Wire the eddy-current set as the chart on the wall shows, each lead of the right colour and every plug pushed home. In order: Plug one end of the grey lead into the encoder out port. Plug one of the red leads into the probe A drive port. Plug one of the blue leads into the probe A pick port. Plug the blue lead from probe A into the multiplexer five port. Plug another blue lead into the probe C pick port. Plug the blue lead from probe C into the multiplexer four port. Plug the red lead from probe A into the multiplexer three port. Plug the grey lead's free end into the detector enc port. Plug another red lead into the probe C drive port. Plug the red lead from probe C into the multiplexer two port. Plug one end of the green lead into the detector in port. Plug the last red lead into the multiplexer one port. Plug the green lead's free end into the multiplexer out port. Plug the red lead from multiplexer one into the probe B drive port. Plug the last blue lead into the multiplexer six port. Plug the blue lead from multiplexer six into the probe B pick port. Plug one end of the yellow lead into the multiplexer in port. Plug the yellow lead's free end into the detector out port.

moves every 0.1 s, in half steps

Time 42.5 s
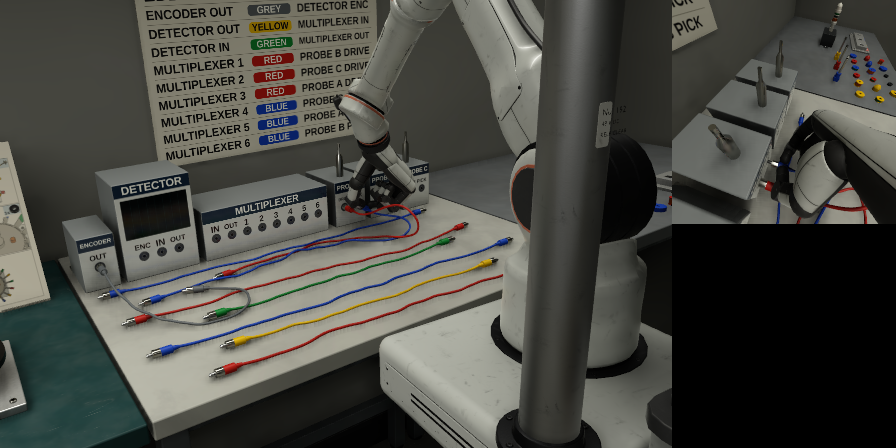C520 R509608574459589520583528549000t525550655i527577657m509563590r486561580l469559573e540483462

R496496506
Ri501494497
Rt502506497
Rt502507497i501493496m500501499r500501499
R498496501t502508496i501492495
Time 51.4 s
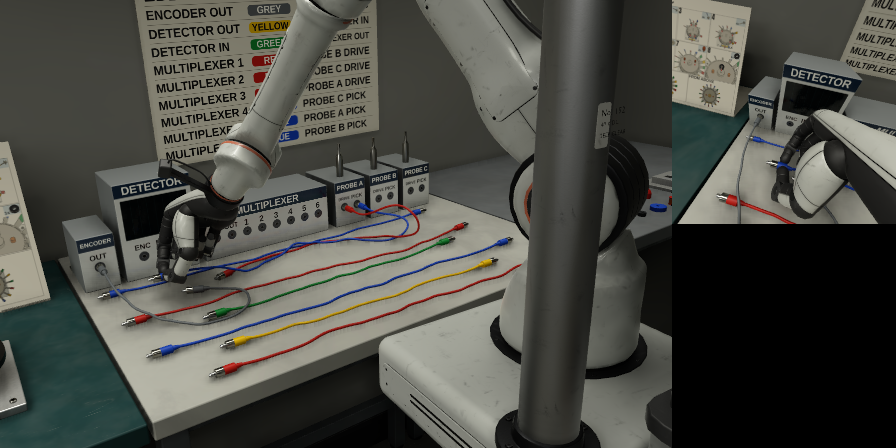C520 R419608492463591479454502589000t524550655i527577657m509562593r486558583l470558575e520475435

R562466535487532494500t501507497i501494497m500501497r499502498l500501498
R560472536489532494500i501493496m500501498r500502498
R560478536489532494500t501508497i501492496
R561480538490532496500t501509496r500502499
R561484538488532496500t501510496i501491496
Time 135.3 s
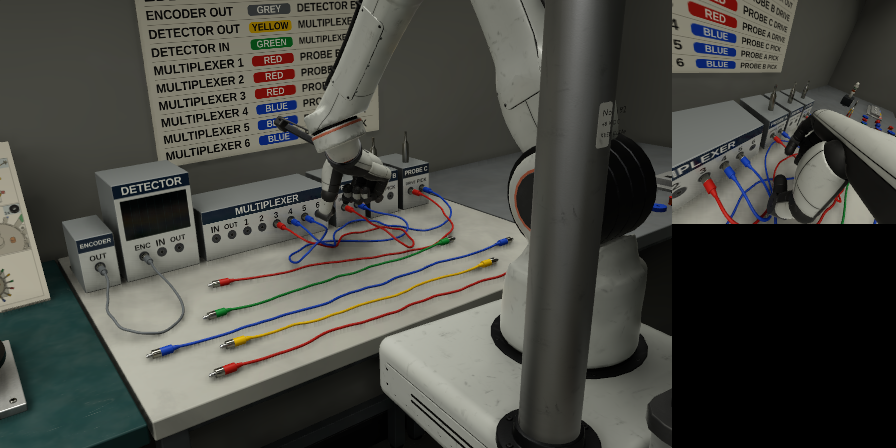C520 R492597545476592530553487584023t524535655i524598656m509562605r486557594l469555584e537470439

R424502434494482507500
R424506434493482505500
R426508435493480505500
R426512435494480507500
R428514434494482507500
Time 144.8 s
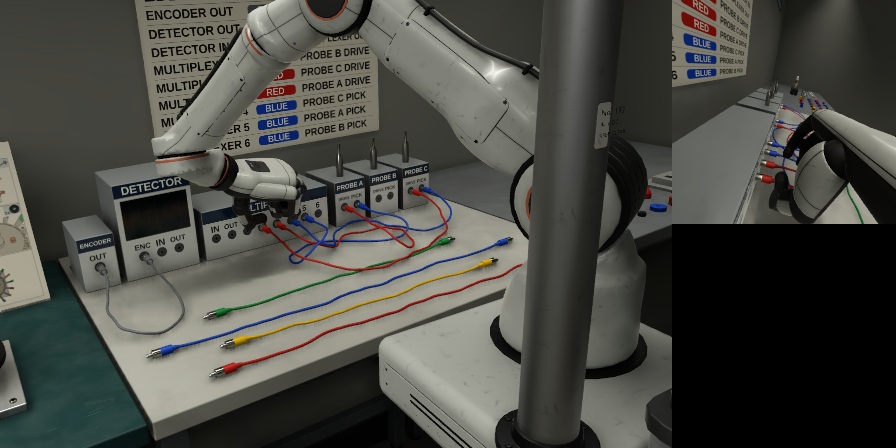C520 R465598539506588547590475536018t523538654i524593657m509563597r486559586l469558577e503494445

R581492493500536506500t500497500m499500508r500496506l501497505
R583496497500538506500m500499507r500498505l500500504
R579498498500536506500l500501504
R582496499500536506500t501501500m500500502r500500503l501500502
R581498497500536506500l501499502
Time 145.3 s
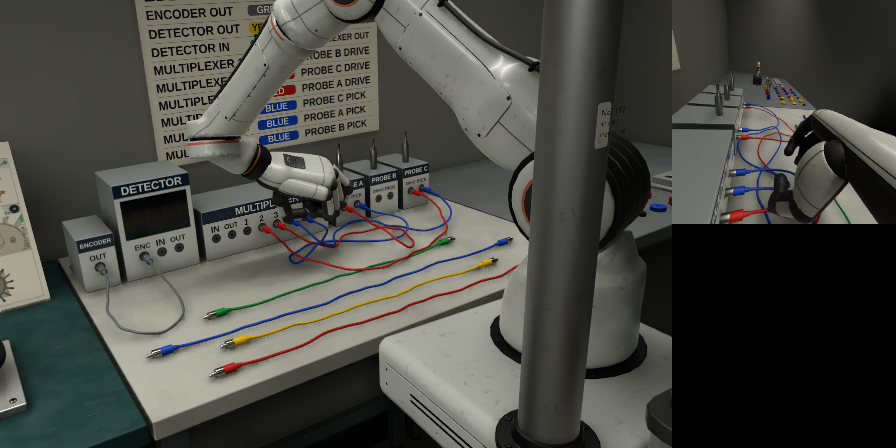C520 R487597539515589544598482504020t524538654i524596656m509562605r486557593l470556583e509490448

R581498497500536506500
R581498497502536506500
R582498499503536507500
R581502497501536508500
R579504498500536506500
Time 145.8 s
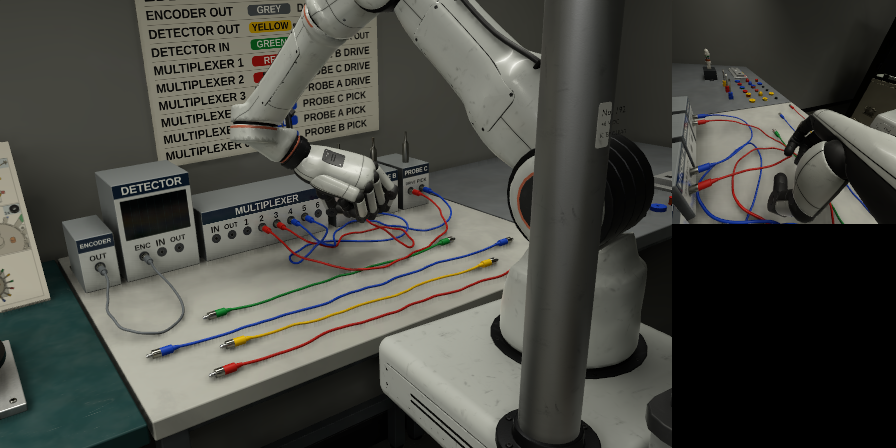C520 R509598538522589539595490470020t524538654i524596656m509562605r486557593l470556584e517488453

R579508498500536506500
R577510499500534506500
R579514498500534506500
R579520498501536508500
R577524499501536508500
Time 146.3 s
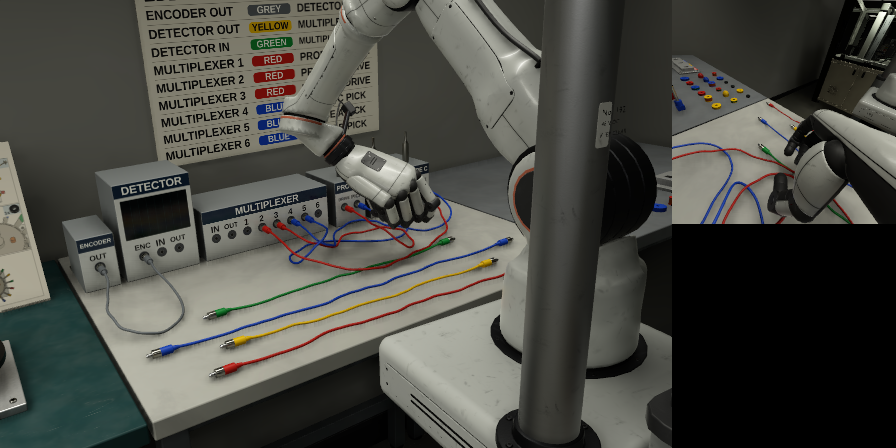C520 R531602538528591532580497440020t524538654i524596656m509562605r486557593l470556584e526488460

R573524499502534506500
R564522498502526504500
R551518499500518504500
R530508499499510503500
hold
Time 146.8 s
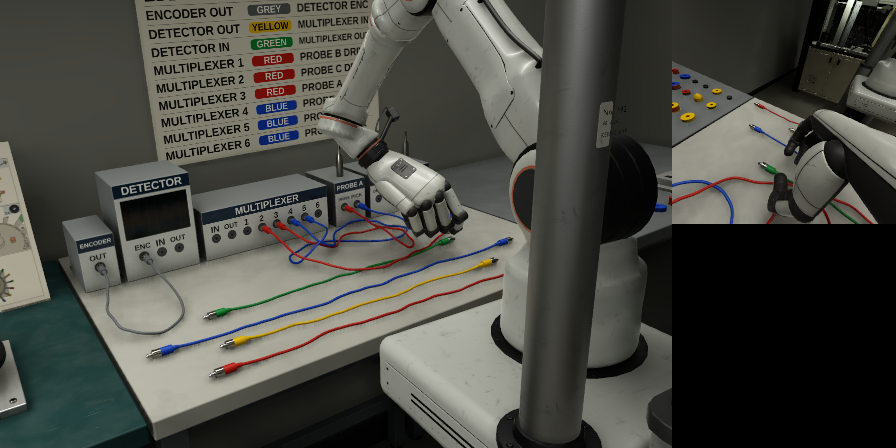C520 R544607537530592527567500426020t524538654i524596656m509562605r486557593l470556584e533490466

hold
hold
R516514508506502504500t500502500i500497500
R531528518510504509500t500504500i500495500
R528536515507504508500t500504500
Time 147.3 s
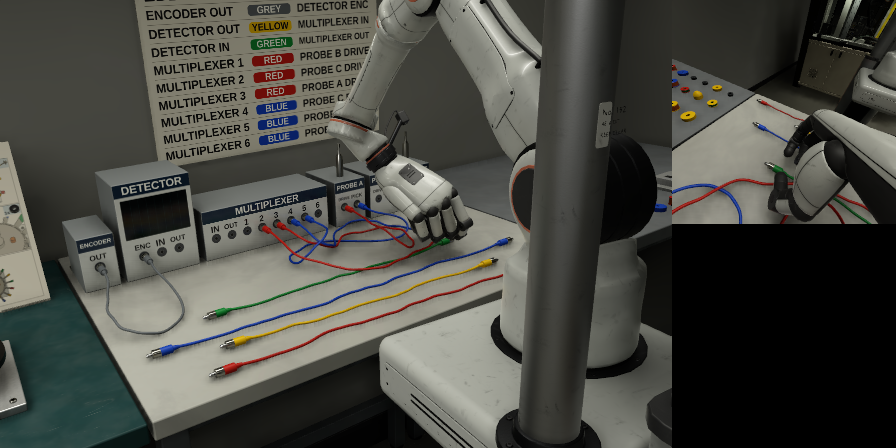C520 R548612540528591530565505425016t524540655i524593657m509562605r486557593l470556584e535490467

R514532507504502505500t500503500i500495500
R503524501t500502500i501495500
R502512499t500502500i501495500
R500504500t500502500i501495500
Rt500503500i500495500
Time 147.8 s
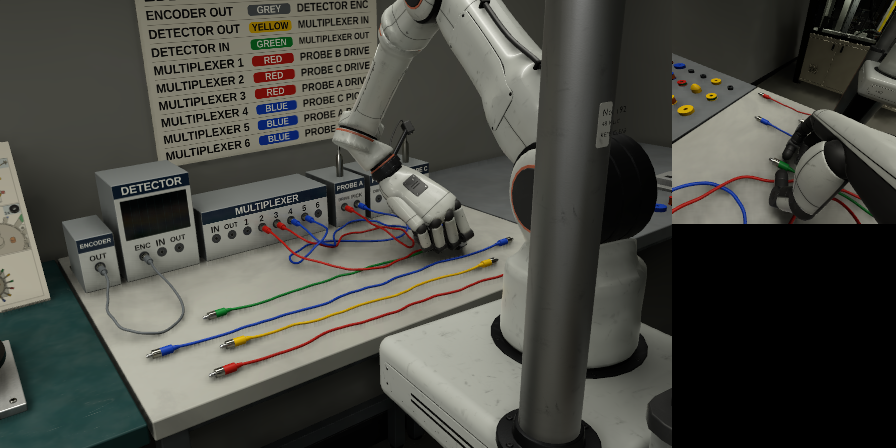C520 R548617541527591531565507424009t524544655i526586657m509562605r486557593l470556584e536492469

R501498497t500503500i500495500
Rt500504500i500495500
Rt500504500i501494500
Rt500504500i501494500
Rt500504500i501494500
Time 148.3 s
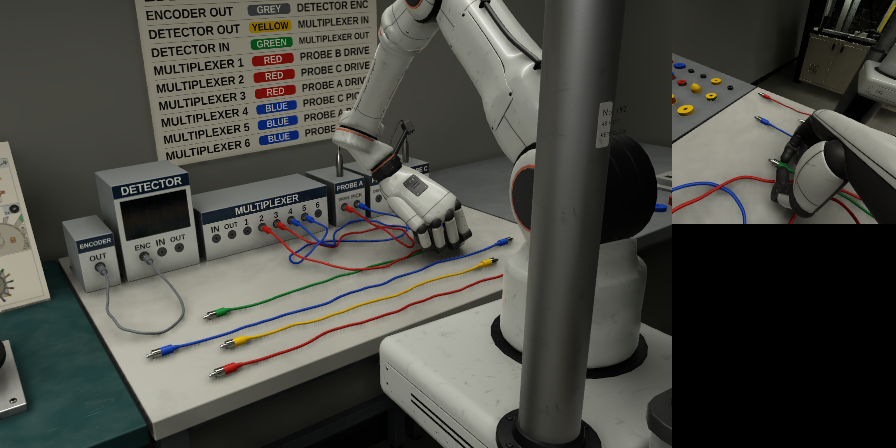C520 R548616541526591531565507424000t524549655i526579658m509562605r486557593l470556584e536492469

Rt500504500i500495499
Rt500500499i500498498
Rt500502498i500497497m500500498r500501498l501500499
Rt501505497i501495496m500500495r500500496l501500496
Rr500500496
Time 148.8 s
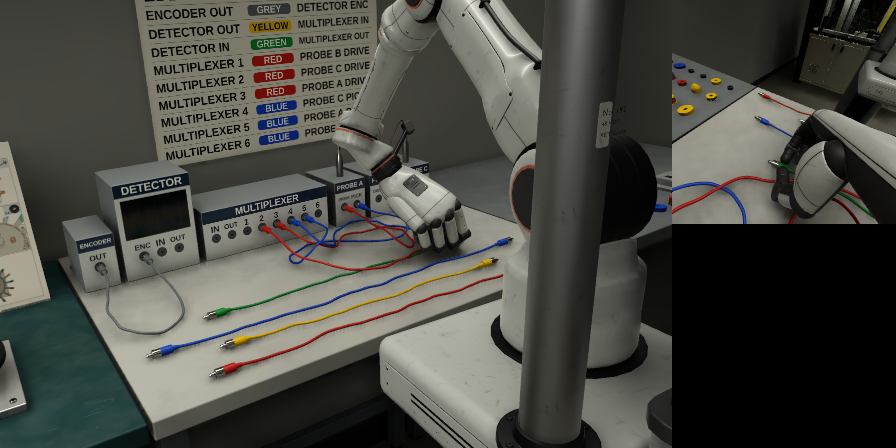C520 R548616541526591531565507424000t524550655i526577656m509562602r486557590l470556582e536492469

Ri501495498m500500495r500500496l501501496
Rt501504498i501497499m500500496r500500496l501501497
Rt500503499m500500496r500501496l500501497
R504494494499494498500i500497499m500500496l500501497
R507490491498484496500r499502498
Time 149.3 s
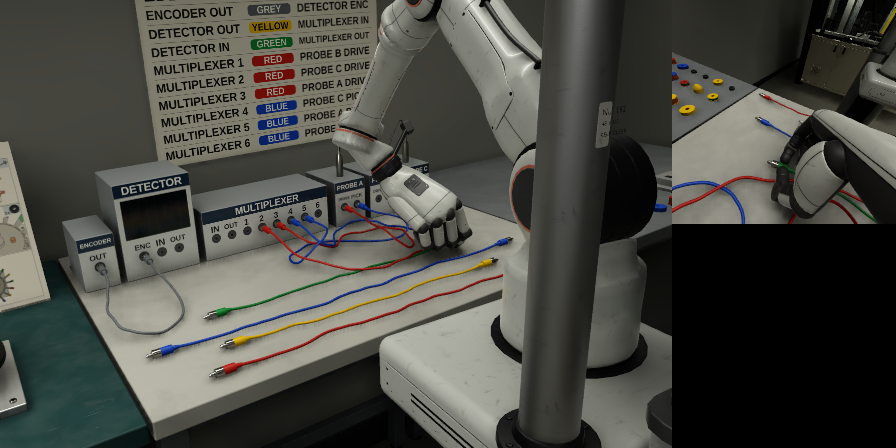C520 R548616541526591531566506425000t524550655i527577657m509562596r486557585l470557577e536492469

R509490485498476496500
R512496482497472497500t501504498r499502499
R514500481496470495500t501505498i501496498m500501499r500502498l500500499
R511502485496472495500m500501497r500501497l500501498
R506508489498478496500t501506497i501495497m500501497r500501497l500501498
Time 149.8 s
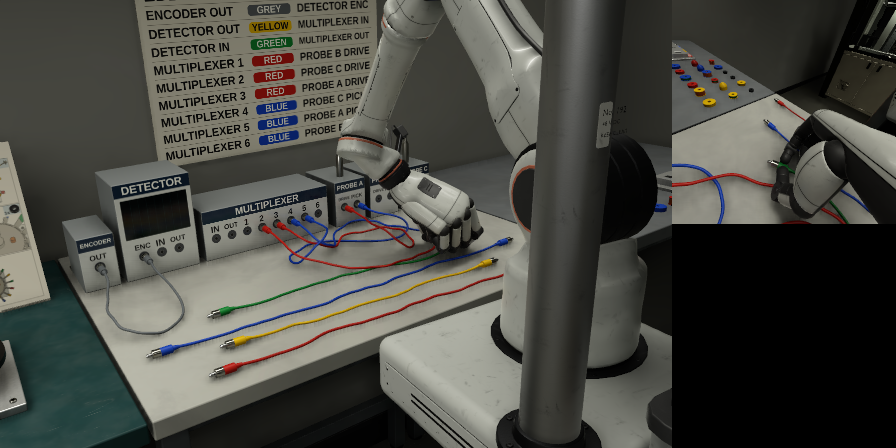C520 R551616537520591535585501447000t524550655i526577657m509563592r486560582l469559575e536485463

R504510494498486496500m500501497r500501497l500501498
R503510497m500501498
R503510497l500500499
Ri501495498m500500499r499501499
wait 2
R506482493500498500500t500509497i501493497
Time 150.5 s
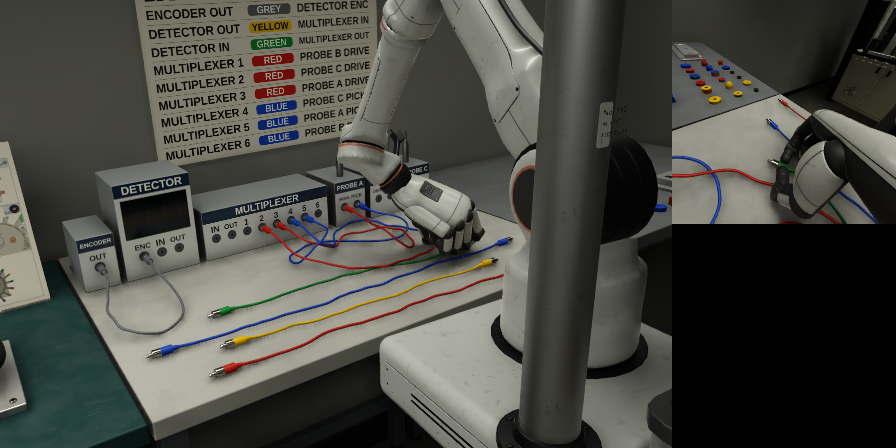C520 R551617537520591536587500451000t525549654i527576656m509564589r485561580l468559573e536485462

R514458488501496502500i501492497
R536440470500492504500t500510496
R553436450500488504500
R549440435500484504500
R527448429499484503500
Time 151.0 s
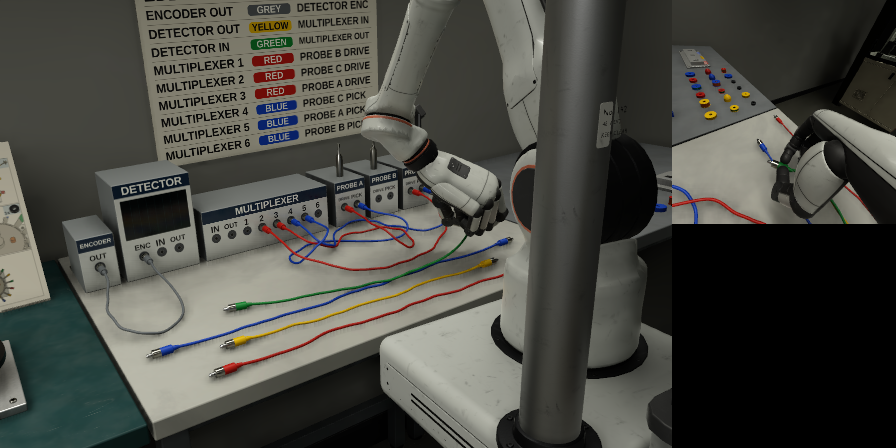C520 R561603527513592537592504460000t524550655i526577657m509564589r485561580l468559573e546470445

R486458428499484503500
R446468431499484503500
R423478438499484503500
R414486448500484504500
R411490456498484505500
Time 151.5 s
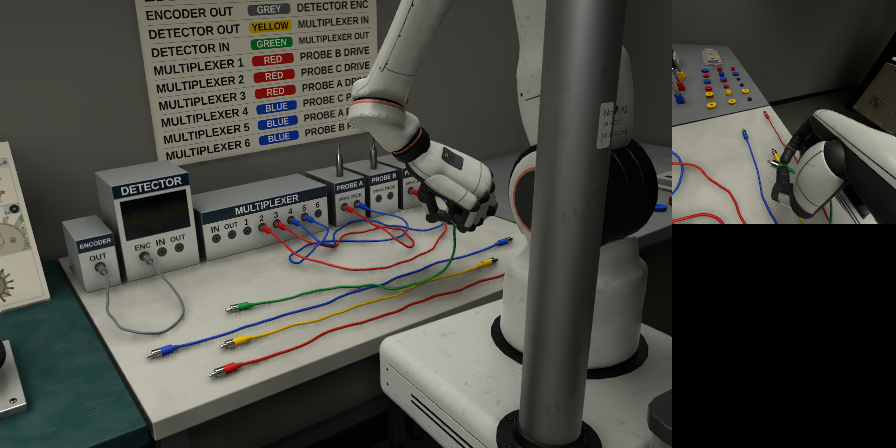C520 R547595509504592539597507476000t524550655i526577657m509564589r485561580l468559573e548462426

R406492460498482505500
R403494464499482507500
R404494470499482507500
R401496480499482507500
R401498484497482508500
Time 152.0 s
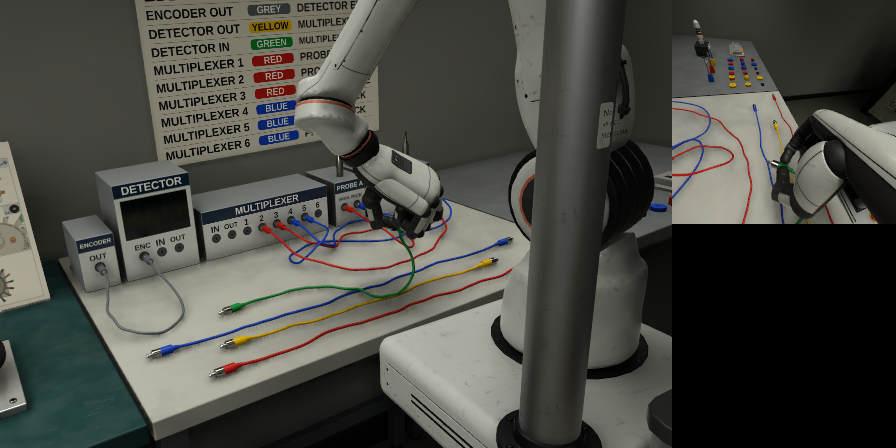C520 R520593500494592539599510492000t524550655i526577657m509564589r485561580l468559573e544462421

R399500489497482508500
R399500496499482509500
R398500503499480509500
R399502506499480507500
R396504510499482507500
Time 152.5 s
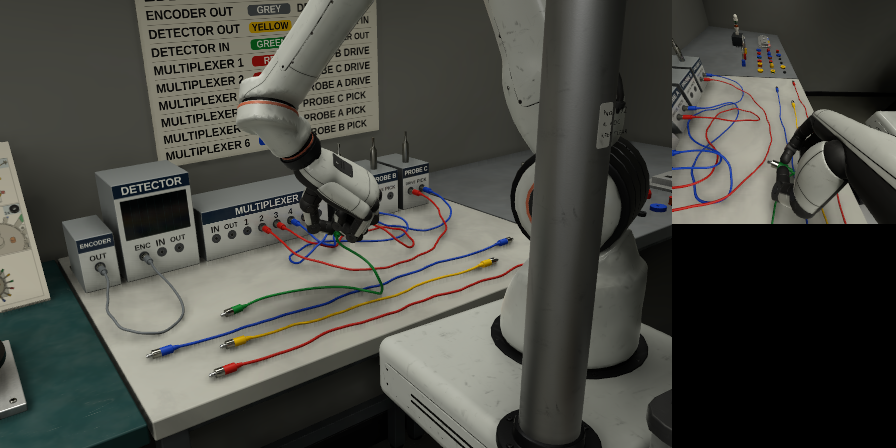C520 R492593499483592536598515509000t524550655i526577657m509564589r485561580l468559573e534465423

R401504512499482509500
R401506510499480509500
R398506509499480509500
R399508506500482506500
R400510504500482506500
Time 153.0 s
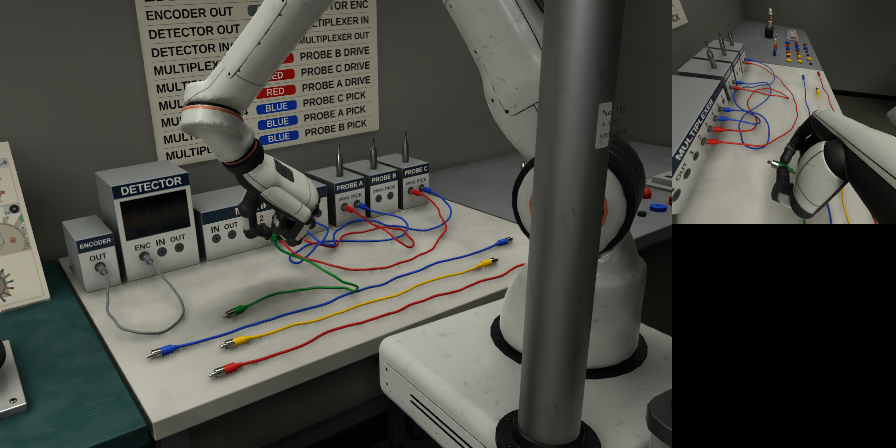C520 R464595501473591532595520525000t524550655i526577657m509564589r485561580l468559573e522471427

R399514500501482508500
R400514497499480509500
R403516494499480509500
R402520492501482508500
R402526499500482506500
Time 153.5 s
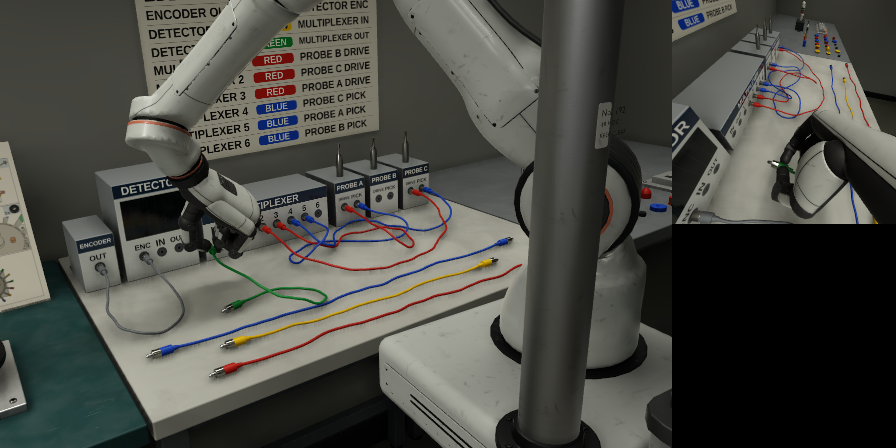C520 R436600500464589526588524540000t524550655i526577657m509564589r485561580l468559573e509480429

R408528507500482506500i502491495
R435528520500488506500
R459524527500492506500
R482514520
R497504508
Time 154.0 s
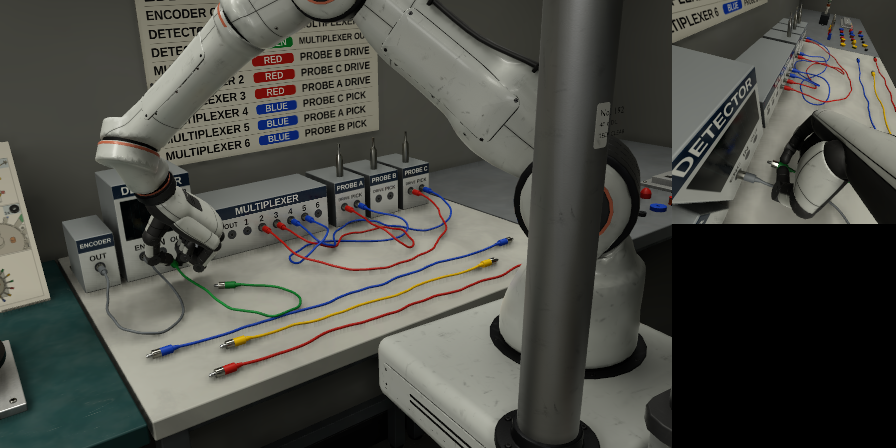C520 R419607505459588522583527548000t524550655i527577657m509564589r485561580l468559573e500489433

Rt501508497i501492496
R502496499501498502500t501505498i501495497m500500499r500501499l501501499
Rt501504498l501500500
Rm500500501r501500500
Rr500500501
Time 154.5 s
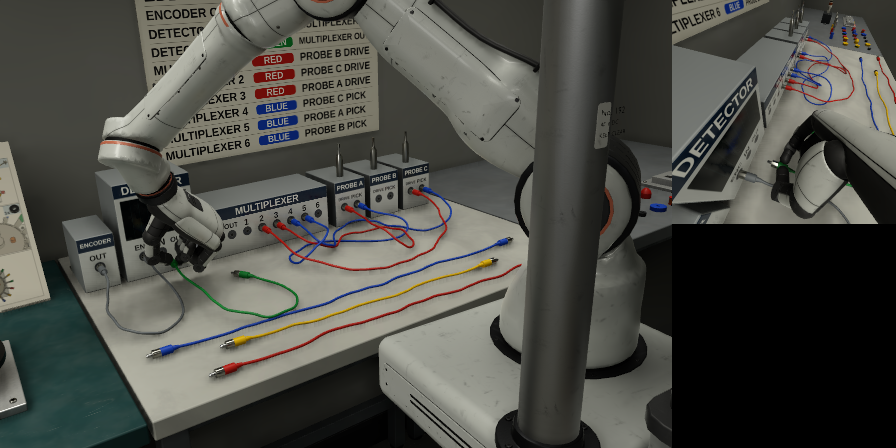C520 R419607505458588522583527549000t525550655i527577657m509564589r486561579l469559572e501489433

Ri500496498
R498498505497500499500
R489498522495500498500
R484498535492498497500
R483498533t500505498
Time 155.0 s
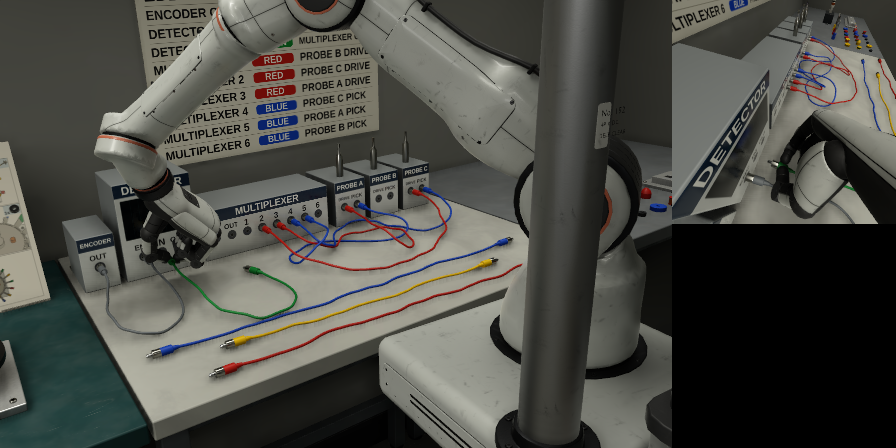C520 R417607509459589519583527549000t525550655i526577657m509564590r486561580l469559573e499493436

R487496527t500506497i501495497
R490496517t500507497i501494496r500500499
R494498511t501505498i501496498m500500499
R497498508
R499496507i501495498m500499500
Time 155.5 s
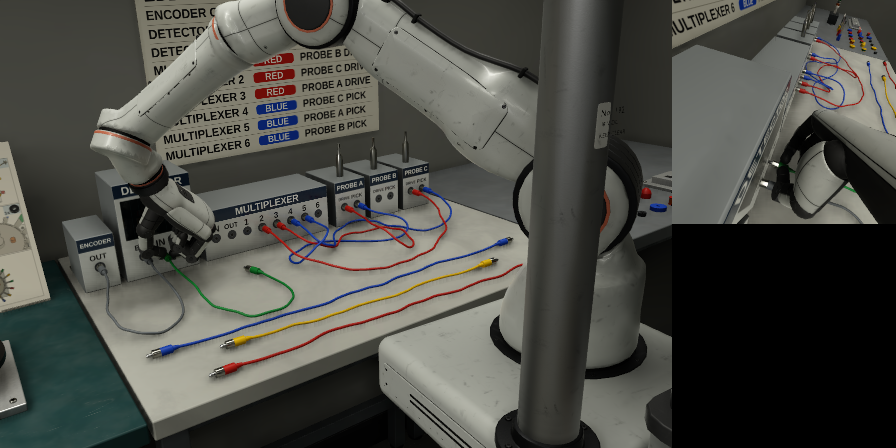C520 R414607513460590518583528549000t524550655i526577657m509564589r486561580l469559573e497497438

R500496504t501506498i501494497
Rt501507497i501493496m500501500
Rt502508497m500501500
Rt502509496i502491495
Rt503512494i503488493
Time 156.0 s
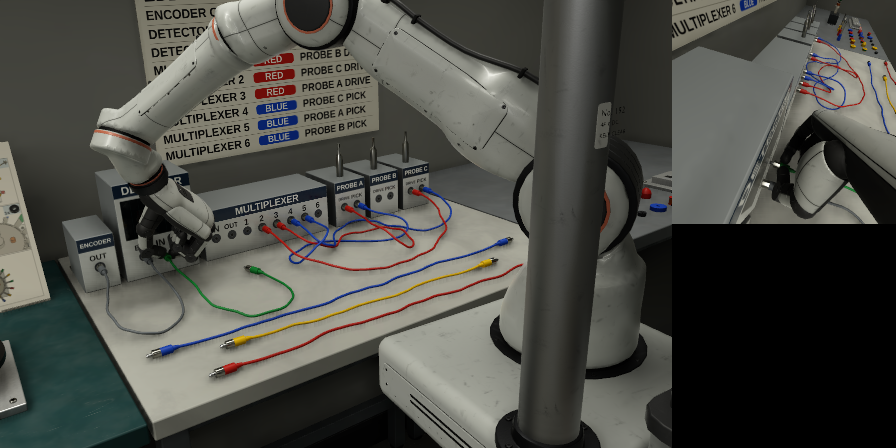C520 R413607514459590518583528549000t523550655i526577657m509564589r486561580l469559573e497497438

R499496503t504518491i504482489
R498496505t503519491
R497496508i503481488
R499496507t504519491
hold
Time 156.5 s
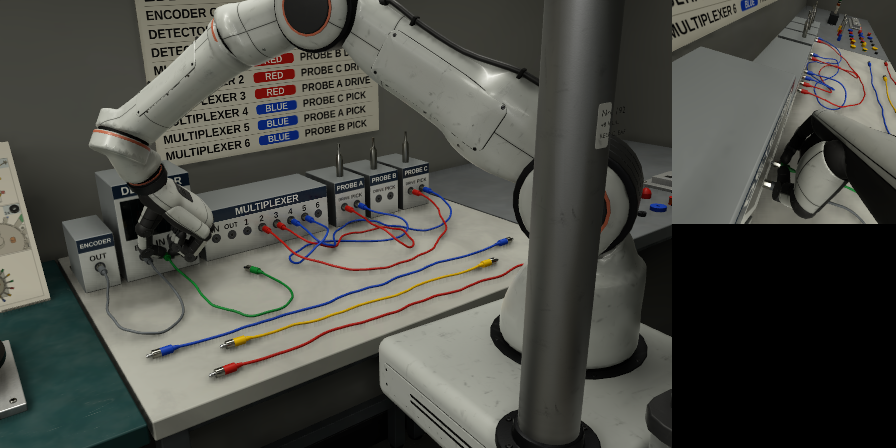C520 R413607514459590518583528549000t523551654i526577657m509564589r486561580l469559573e496498439

hold
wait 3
R497496508
R496496510
R494494513
R493494514
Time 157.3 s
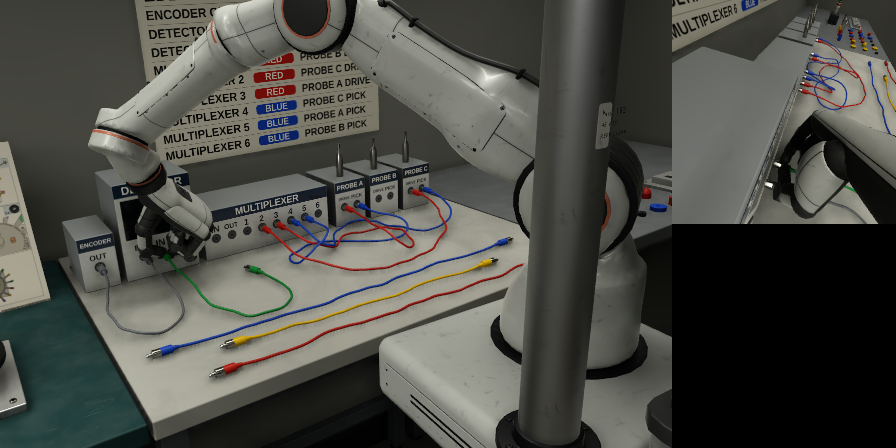C520 R413607515460590518583528549000t522551654i526577658m509564589r486561580l469559573e496498439

R493494514
R494494513
hold
R497496508
hold
hold
